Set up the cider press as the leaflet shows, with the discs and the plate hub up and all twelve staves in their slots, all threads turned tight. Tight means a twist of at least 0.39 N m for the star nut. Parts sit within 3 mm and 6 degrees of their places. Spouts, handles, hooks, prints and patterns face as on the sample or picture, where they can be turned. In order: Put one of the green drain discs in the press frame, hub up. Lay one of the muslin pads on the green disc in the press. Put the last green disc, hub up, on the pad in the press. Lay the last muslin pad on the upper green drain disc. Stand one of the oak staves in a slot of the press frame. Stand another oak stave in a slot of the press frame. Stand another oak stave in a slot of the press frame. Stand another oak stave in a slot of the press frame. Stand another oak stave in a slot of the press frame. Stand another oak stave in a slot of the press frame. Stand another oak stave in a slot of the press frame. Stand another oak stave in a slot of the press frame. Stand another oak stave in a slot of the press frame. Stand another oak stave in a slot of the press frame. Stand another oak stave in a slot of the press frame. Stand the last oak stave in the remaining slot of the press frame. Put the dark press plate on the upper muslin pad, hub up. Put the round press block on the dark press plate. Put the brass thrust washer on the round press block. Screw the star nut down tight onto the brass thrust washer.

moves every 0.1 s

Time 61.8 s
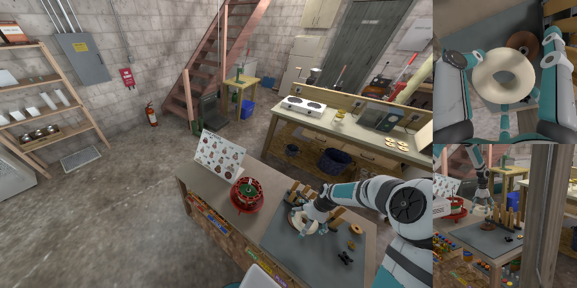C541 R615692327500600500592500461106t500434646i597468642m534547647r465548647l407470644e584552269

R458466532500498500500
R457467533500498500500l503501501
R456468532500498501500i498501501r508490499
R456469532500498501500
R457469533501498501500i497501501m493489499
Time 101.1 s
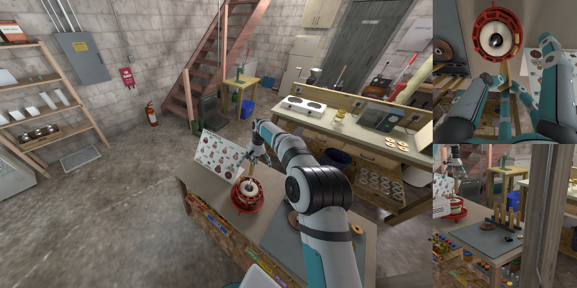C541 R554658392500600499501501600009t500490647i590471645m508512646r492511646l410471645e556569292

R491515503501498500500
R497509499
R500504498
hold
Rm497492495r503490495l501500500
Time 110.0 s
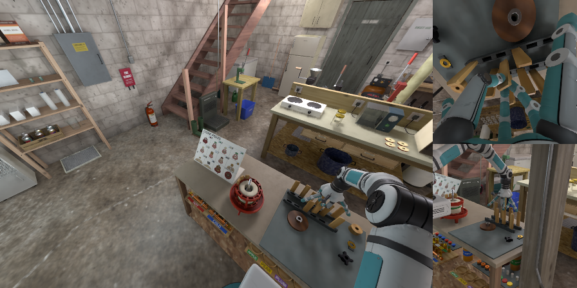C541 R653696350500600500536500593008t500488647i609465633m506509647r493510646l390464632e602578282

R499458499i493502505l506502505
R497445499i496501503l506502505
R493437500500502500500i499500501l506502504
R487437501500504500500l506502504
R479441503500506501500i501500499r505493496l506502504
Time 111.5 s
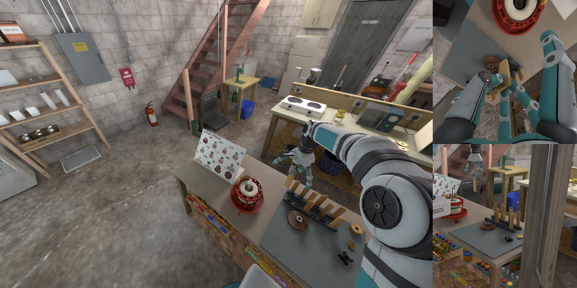C541 R594641363500600499582500557008t500488646i592470644m506509647r493509646l411471645e568548269

R438485511501518501500
R438486511501518500500
R438487511500519500500
R438492511500519501500i500500499
R438499511500518501500
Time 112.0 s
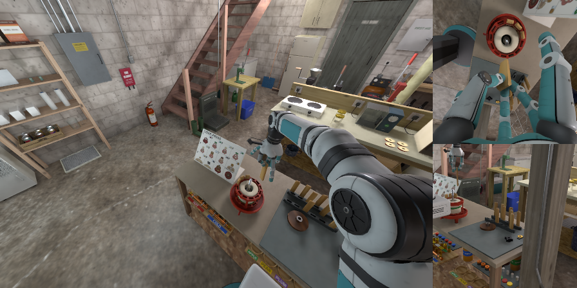C541 R560635370500600500597500525007t500488646i590471645m507509647r493509646l411471645e557548271

R444510510500516501500
R451521509501514501500i499500500m496491495
R463535506501511500500
R474544503500508500500
R486543501500505501500
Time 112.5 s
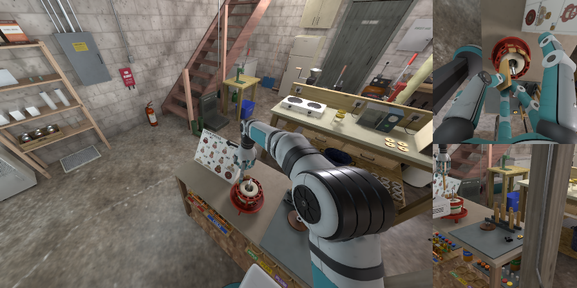C541 R536650375501600499600499502008t500488646i589471645m507509647r493509646l411471645e548555279

R495535500
R499522498
R500512498
R500504498
hold
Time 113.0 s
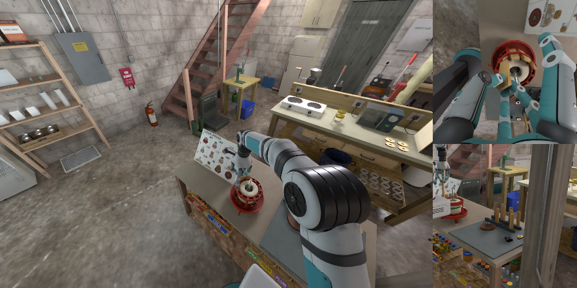C541 R535662375500600500600500500008t500488646i589471645m507509647r493509646l411471645e547558282

hold
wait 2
R500503499
R500508500501500500500
R500510500
R500510499
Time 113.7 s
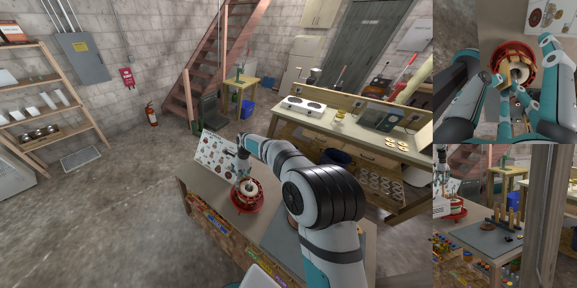C541 R535665376500600500600500500008t500488646i589471645m507509647r493509646l411471645e547559283

R500515498
R501522498
R501529498
R501532498
R501532498
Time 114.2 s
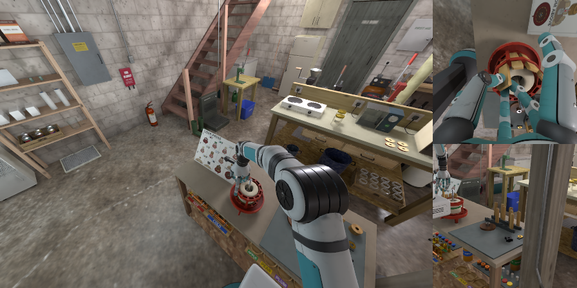C541 R535680376500600500600500500008t500488646i589471645m507509647r493509646l411471645e547564288

R501528498
R500522498
R500516498
R500512499t500512493m497490495r503493496
R500510498
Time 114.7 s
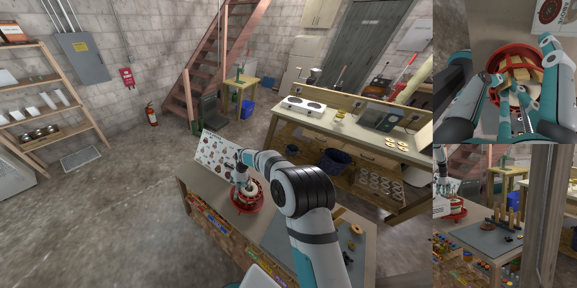C541 R535691376500600500600500500008t500488646i589471645m507509647r493509646l411471645e546569292

R500506499
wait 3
R500499499
hold
hold
Rt500509495m498493496r502494497
Rt500503498m499497499r501498499
Rt500499500m500501500r500501500
R500497499
R500493499t500499500m501501500r499501500
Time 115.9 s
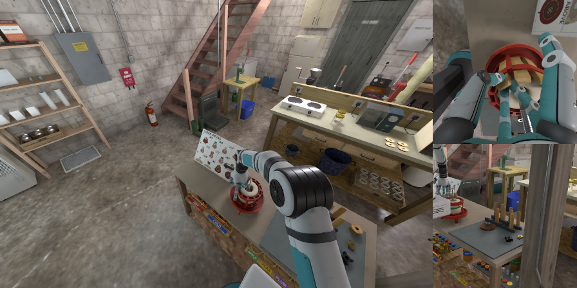C541 R535691376500600500600500500011t500486647i589471645m507511647r492511647l411471645e546570292

R500489499
R500483498t500497499i502500499m503502499r498502499l498500499
R501477498t500494499i509497495m505506499r496505499l491497495
R505465497500499500500t500491500i513496493m506508500r495508500l487496492
R510455496500498500500t500491500i517494490m506509500r494509500l487496492
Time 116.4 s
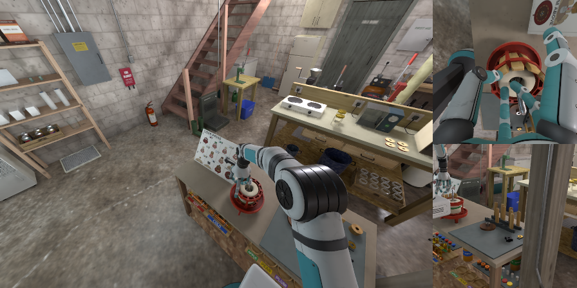C541 R536678375500600501600500501025t500479646i598468640m512516646r488516646l402468640e547565288

R520457494500495500500i512496492r496506501l488496492
R531466492499493500500t500497500i511497492l491497494
R544477490499490500500l492497494
R553487488500488500500i507498494l494498495
R558498486500487500500i504498496
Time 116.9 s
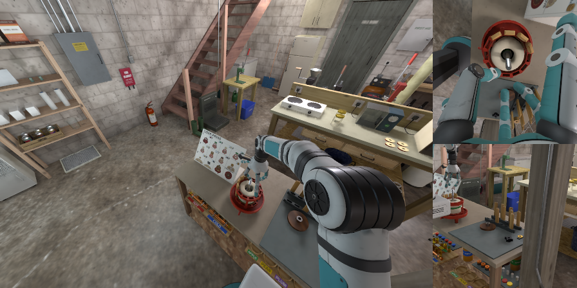C541 R558665371499600500598501518035t500474646i611464631m515521646r485520647l388464630e555555280

R559505486500486499500
R560509487500486499500
R559511486500486499500
R559512486500486500500
R559512486500486500500
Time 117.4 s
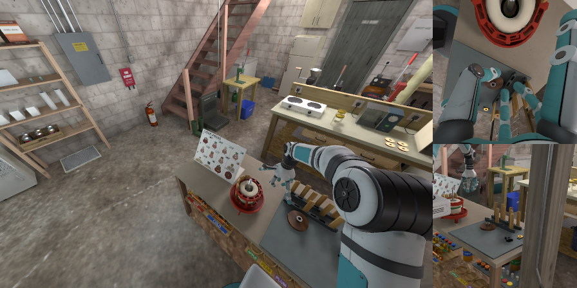C541 R590671364499600500590501543035t500474646i612463629m515521646r485520647l388464630e568555279

R559512486500486499500
R559513486500486499500
R558514487500487499500
R558516487500487499500
R557519487500487499500
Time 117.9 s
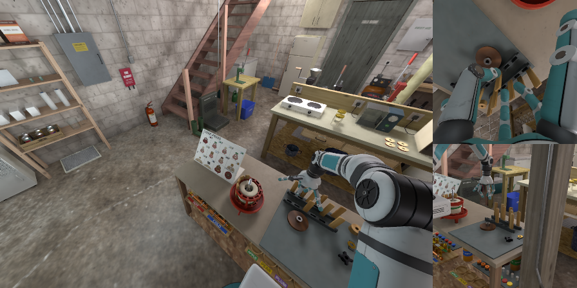C541 R622680357500600500576500565035t500474646i612463629m515521646r485520647l388464630e583561279

R555521487500487500500
R547523489500489500500
R537525491501491499500
R521522494501495499500
R509517496500498499500
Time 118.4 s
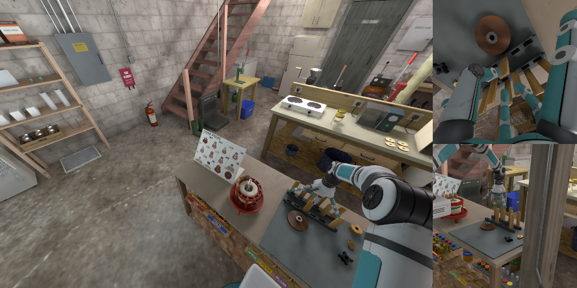C541 R641693353500600500565500576035t500474646i612463629m515521646r485520647l388464630e595571282

R503508498
hold
hold
hold
R499505498t500503500m498497500r502497500
R499510498t500505500m498496500r503496500
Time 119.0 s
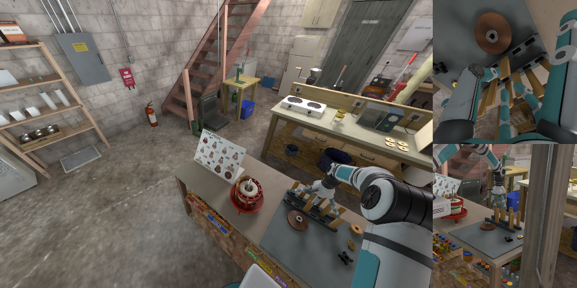C541 R641695353500600500565500576035t500475646i612463629m515521646r485520647l388464630e596573283

R500514498m498496500r503496500
R500515498501499500500t500505500m497496500r503496500
R500512498t500505500m497496500r503496500
R500507498t500505500m497496500r503496500
Rt500505500m497496500r503495500
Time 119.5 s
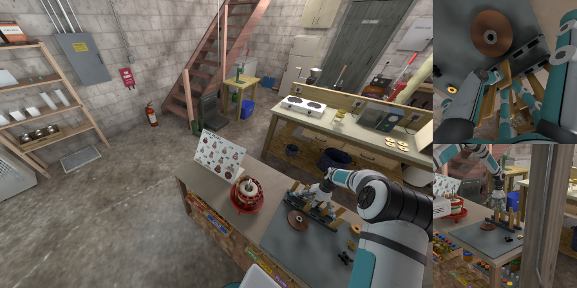C541 R641702352500600500564500577020t500483647i612463629m511515647r489514647l388464630e597576284

R500500499t500505500m497496500r504495500
Rt500505500m497496500r504495500
Rt500505500m497496500r504495499
Rt500500499m497495500r501499499
R500498498t500503498m498497498r502496497
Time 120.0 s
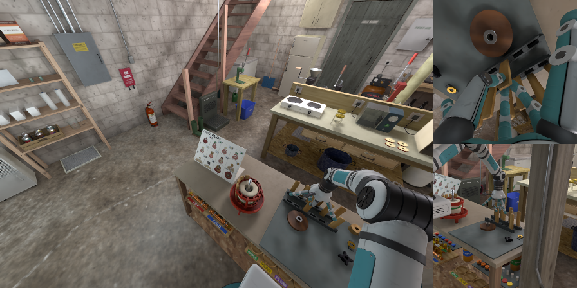C541 R641702352500600500564499577010t500487648i612463629m508511648r493510648l388464630e597577284

R500492498t500508495i497501503m496495495r504493495l502501502
R500483498t500513493i494502505m495493494r506491494l505502505
R500476498l508502507
R499472499t500511494i494502505l508502506
R493469502i494502505l507502505
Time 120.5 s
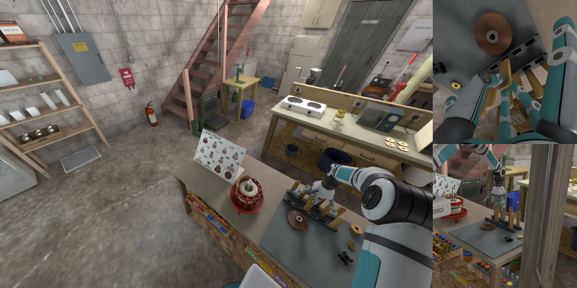C541 R641693352500600501564499577008t500488646i606465635m507510646r494510647l395466636e595571282

R485467506i494502505r505491495l505502504
R472466512500498500500i494502504l506502504
R461466517500497501500i495502504l506502504
R454468520499497501500i496502503l503501502
R452471522500497500500i496502503l503501502
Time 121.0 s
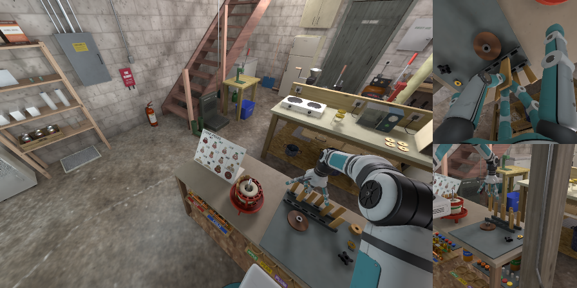C541 R625676360500600500561500579008t500488646i599468640m507510646r494510647l403468642e585563280

R450474522500497500500i499500500
R449475521500497500500
R449476522500497500500i500500499
R449478523500497501500i497501502
R449480523500496501500i495502503
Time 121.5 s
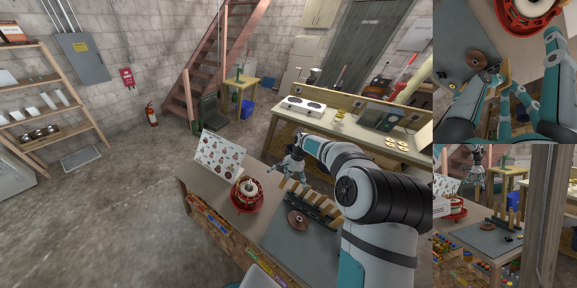C541 R597663373500600500557500582008t500488646i597469641m507510646r494510647l405469643e572560282

R449481523
R448483523501497500500
R448485522501496500500
R452491520500496501500i499500500r504490495
R460499517
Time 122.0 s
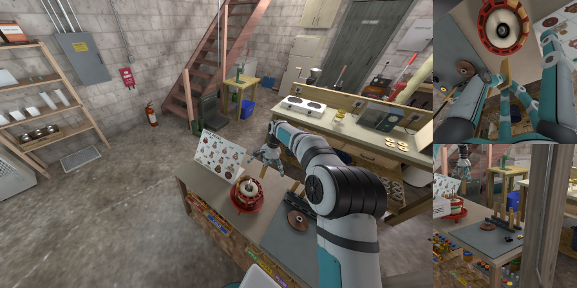C541 R570655386500600500551500586008t500488646i592470644m507510646r493509647l405469643e561564288

R473507512500499501500i498500500
R484513506501499500500i497501501m496492495
R493513501
R498509499
R500504498
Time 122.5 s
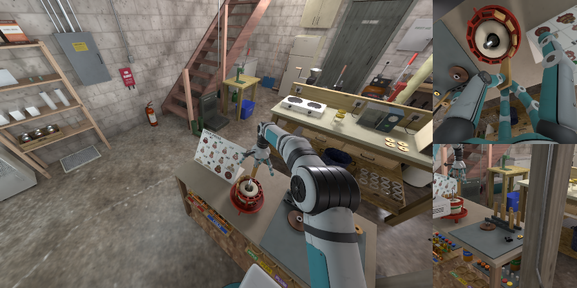C541 R561661390500600500550500587008t500488646i589471645m507510646r493509647l405469643e558569292

hold
hold
hold
hold
R501503499499500499500
R501507499498500498500m497493496
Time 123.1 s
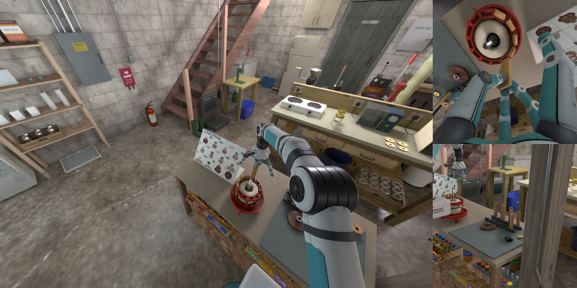C541 R562663390501600499550500587008t500488646i589471645m507510646r493509647l405469643e558570293

R501509499
R501510499
R500516498
R500523498
R499529499
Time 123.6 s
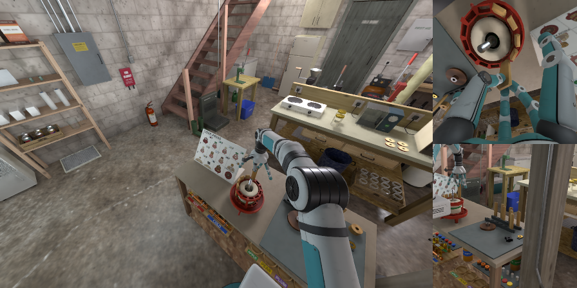C541 R562672391502600498550501587008t500488646i589471645m507510646r493509647l405469643e558573295

R499532499
R499531499
R500528499
R500522499
R500516498
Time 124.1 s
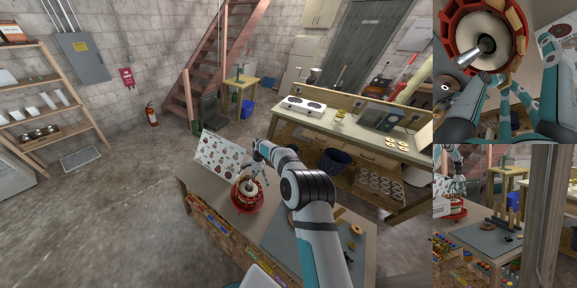C541 R561688391502600498550501587008t500488646i589471645m507510646r493509647l405469643e558581299

R500512498
R500510499t500511493r503490494
R500505499
hold
hold
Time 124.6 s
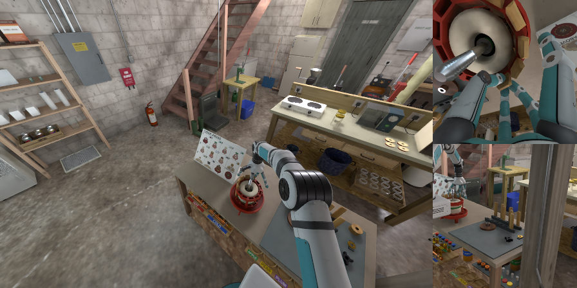C541 R561692391502600498550500587008t500488646i589471645m507510646r493509647l405469643e558583300

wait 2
Rt500506497m499496498r502495497
Rt500501500m499500500r500499500
Rt500499500m500501500r500501500
R500498498m501501500r499501500
R500493498t500499499
R500487498m501501499r499501499
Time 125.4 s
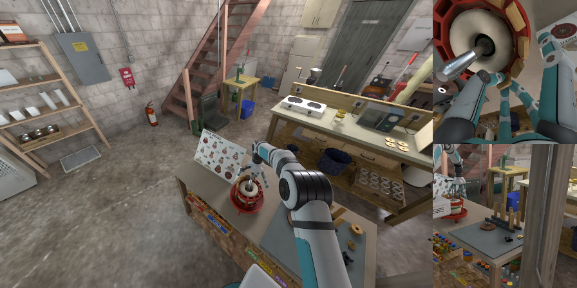C541 R561691391502600498550500587011t500486647i589471645m508511646r492511647l405469643e558582300

R500481498t500495499i502500499m503504499r497504499l499500499
R501478498t500491500i512496494m505507500r494508500l491497494
R508476495t500489500i516495491m507509501r493510500l490497493
R517477489l490497492
R531481481500501500500i511496492
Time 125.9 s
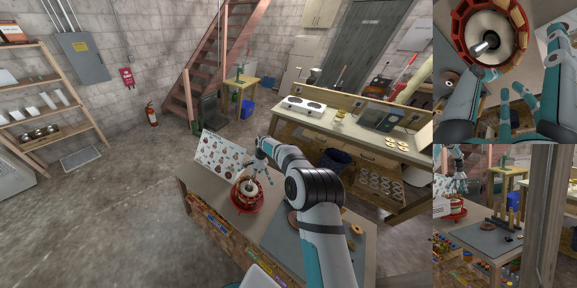C541 R565680389502600499550500587032t500475646i603467638m514519646r486519646l397467637e559575296

R544486474500502500500i509497492l494498495
R552491469500503500500i507498493l495498496
R555495467500503500500i504499496l494498495
R556498467500503500500
R557500467500503500500l496499497
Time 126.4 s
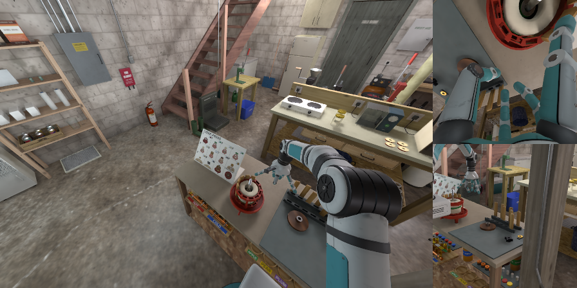C541 R592676373501600499554500584036t500474646i609465633m515521647r485521646l393465634e571564286

R556501467500503500500
R556502467500502500500l496499496
R556503467500502500500l496499496
R556504467500503500500l497499497
R556505468500503500500
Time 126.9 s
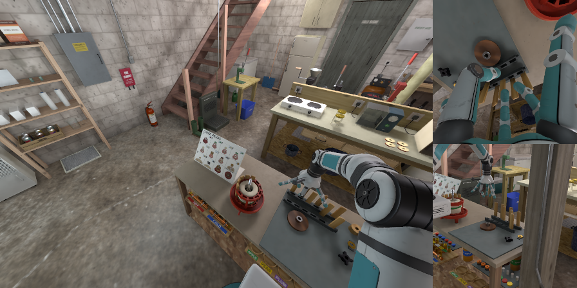C541 R619678358500600499558500582036t500474646i609465633m515521647r485521646l388464630e584561279

R556506467500503500500
R556507467500503500500
R555508467
R554511468500502500500
R553514469501503500500
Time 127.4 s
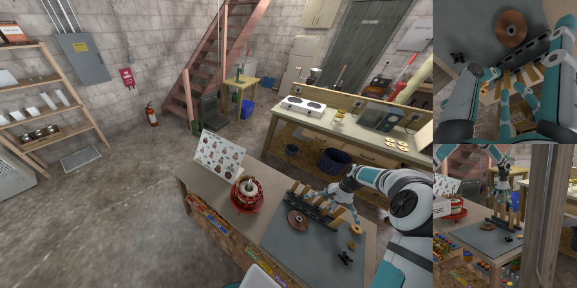C541 R652683339499600500562501579036t500474646i609465633m515521647r485521646l387464629e598564273

R547518472501503499500
R538520477500502499500
R523520486
R511517493
R503509497
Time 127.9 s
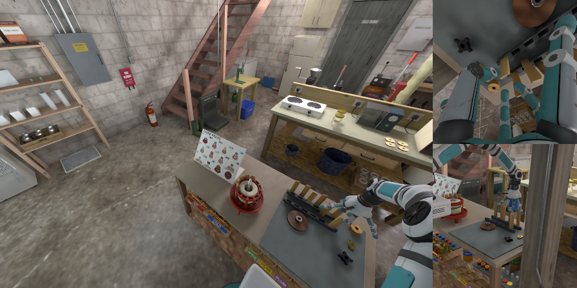C541 R669694329499600500564500577036t500474646i609465633m515521647r485521646l387464629e608572271

hold
hold
hold
hold
R500504500t500502500m498497500r502498500
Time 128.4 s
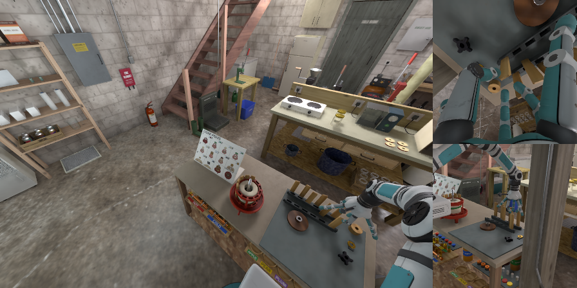C541 R669694329500600500564500577036t500474646i609465633m515521647r485521646l387464629e609573271

R500510500t500504500m497496500r503496500
R500515499500499500500m497496500
R499515499t500504501m497496500r503496500
R499511499t500504501m497496500r503496500
R499507499t500504500m497496500r503496500
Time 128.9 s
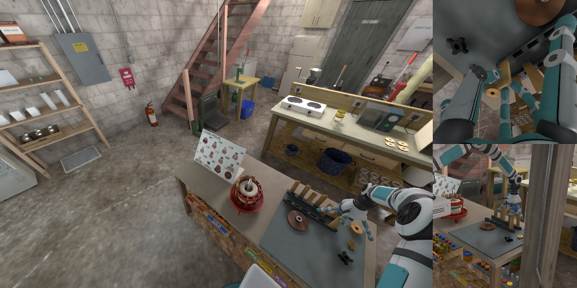C541 R669702329500600500564500577023t500480647i609465633m511515647r489516647l387464629e610577273

R500503498t500505500m497496500r503496500
Rt500506500m497495500r503496500
Rm496495500r503496500
R500499499t500505500m496495500r503495500
Rt500506500m496495500r503495500
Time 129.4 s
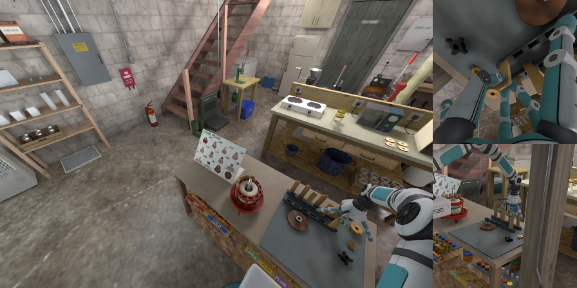C541 R669702329500600500564500577010t500486647i609465633m507510648r492511647l387464629e611577273

R500498499t500501500m499499499r503495500
R500491499t500503498m497496497r502497498
R500484499t500508495i502499498m495493495r504494495l504501503
R499477499t500513492i498500501m493491493r506493493l506502505
R498473499i495501504m493491494r506492494l506502505
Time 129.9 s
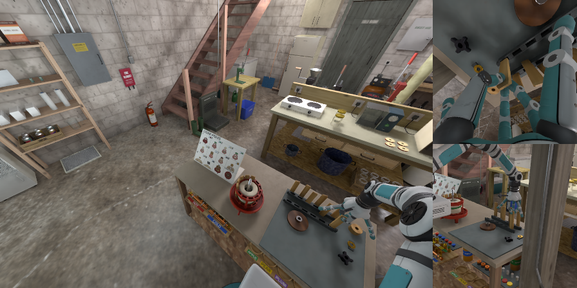C541 R669695329500600500564500577007t500487647i607465635m506509647r493509647l391465632e609574272

R491471501t500512493i494502504m494491494l506502505
R482471504500501500500i496502503l506502505
R467471508500503500500l506502505
R455472511500504500500l506502504
R446474513500504500500i502499499m494490494l506502504
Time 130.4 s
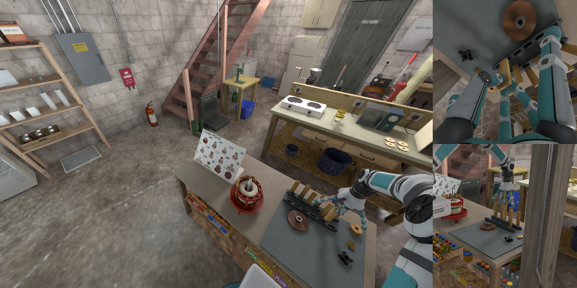C541 R653680334501600500567499574007t500488647i598469642m506509647r493509647l400468639e599562269

R443477514500504501500l507502504
R442479515500505501500l507502504
R443481515500505501500r507492494l507502504
R442482514500504501500l506502503
R442482514500504500500
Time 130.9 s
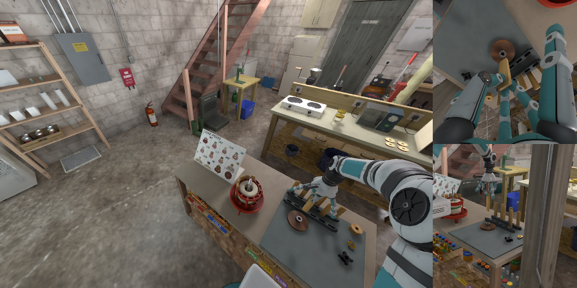C541 R622670343500600500573500569007t500488647i600467640m506509647r493509646l409470644e582551268

R441483515500505500500
R441484515500505501500
R442485514500504501500
R442484514500504501500
R441485515501505501500
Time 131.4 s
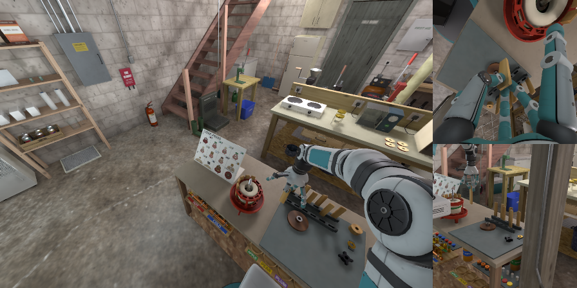C541 R590661352500600500579500562007t500488647i600467640m506509647r493509646l410471645e569546267

R441486515501505501500
R441487514500504501500
R441488515500504500500
R440490515500505500500
R440493515500505501500
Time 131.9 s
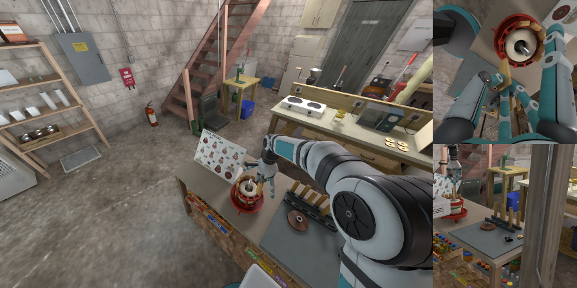C541 R561656360501600500583499555007t500488647i600467640m506509647r493509646l410471645e557547269

R444497514500504501500
R451501512501503501500
R465508508501503501500
R479513504
R491512501
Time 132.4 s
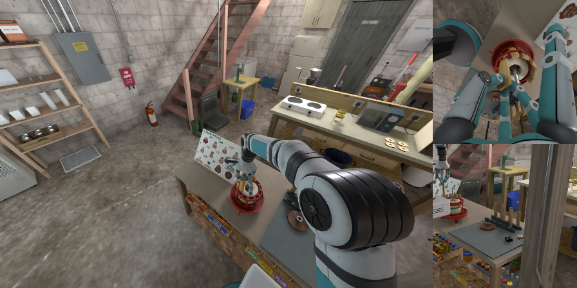C541 R538659366500600500587500550007t500488647i600467640m506509647r493509646l410471645e549551275

R498509499
R500504498
Ri499500500m495490494r506492495l501500501
hold
Ri498501501
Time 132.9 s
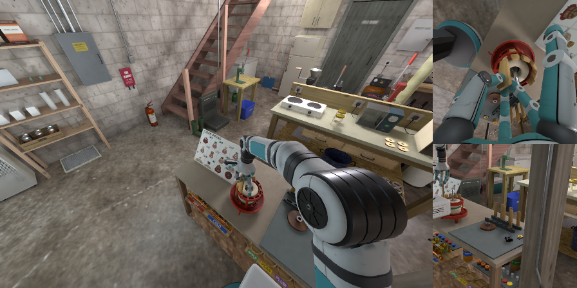C541 R537662366500600500586500550007t500487647i599468640m506509647r493509647l410471645e549552276

Ri496502503
Ri495502503
R500499499
R500502500i499500500
R501506500i499500500
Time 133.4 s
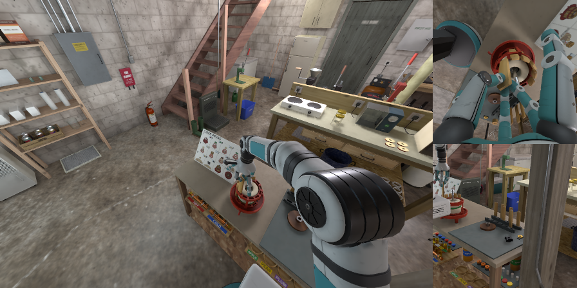C541 R537662367500600500586500550007t500487647i594470643m506509647r493509647l411471646e549552276

R501508500i498501501
R501510499
R500516498i497501502
R500523498
R500529498
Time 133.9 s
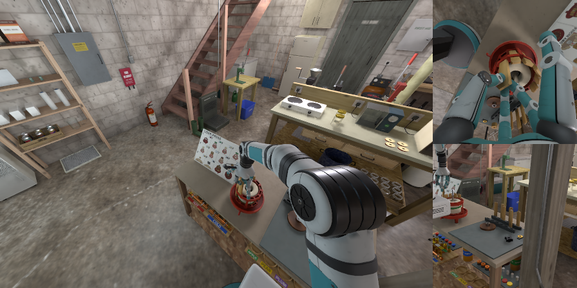C541 R537670367500600500586500550007t500487647i591471645m506509647r493509647l411471646e548555280

R501532497
R501532497i501500499
R500528498
R500522498
R500516498i499500500
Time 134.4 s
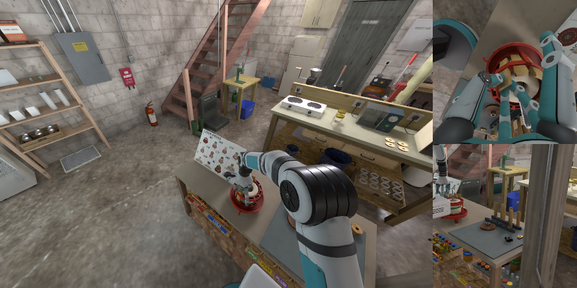C541 R538688366500600500586500550007t500487647i591471644m506509647r493509647l411471646e548562286

R500512498
R500510498
R500506499
hold
hold
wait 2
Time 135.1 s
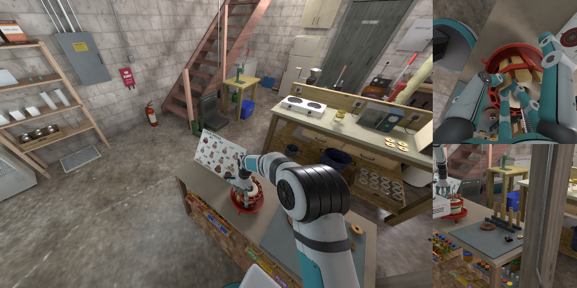C541 R538692366500600500586500550007t500487647i590471645m506509647r493509647l411471646e547564288

Rt500506497m498495497r503496497
Rt500501500m500499500r501500500
Rt500499500m500501500r500501500
R500497499m501501500r500501500
R500494498t500499499r499501499
R500489498m501501499
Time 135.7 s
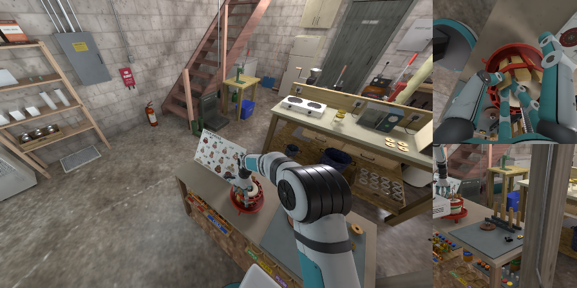C541 R538690366500600500586500550011t500485647i590471645m508510648r492511647l411471646e547563287

R500484498t500495499i502500499m503504499r497504499l498500499
R501478499t500492500i512496493m506509499r495506500l488496493
R506467498t500490500i516495491m507510500r494509501l487496492
R513456497t500492500i515495490m506508500r494508500l486495491
R525457494500499500500t500496500i512496491r496505500l488496491
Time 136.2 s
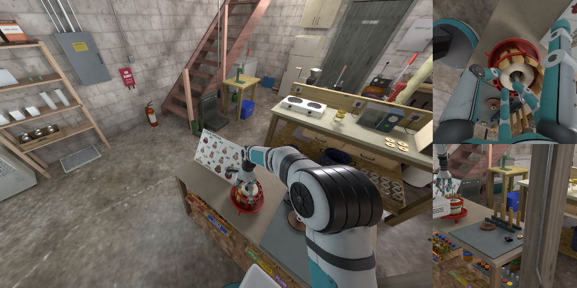C541 R542674366500600501586500550033t500475647i606466635m514520646r486519646l397467637e549556281

R538465492500497500500i505498495r498503500l489496491
R550477491500496500500i503499497
R559486490500496499500i504499497l495498496
R563495489499496499500i503499497
R563501488499496500500
